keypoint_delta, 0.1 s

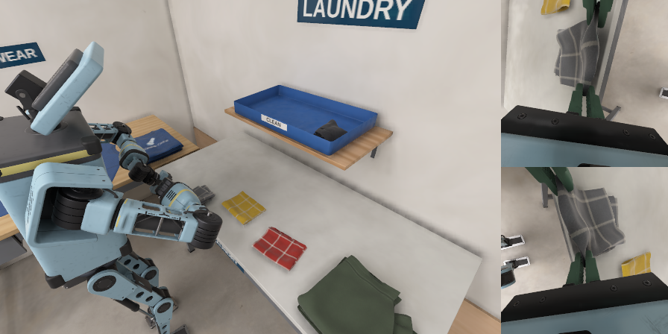R -331 807 835, 19 85 48, 68 -47 56, 6. L -414 808 922, 63 76 19, -60 62 -50, 9. Base. Camera 860, -3 59 80, 100 6 0

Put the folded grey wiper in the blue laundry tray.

R507483506503498502497502497 L510479507497502500492509496 B500500500
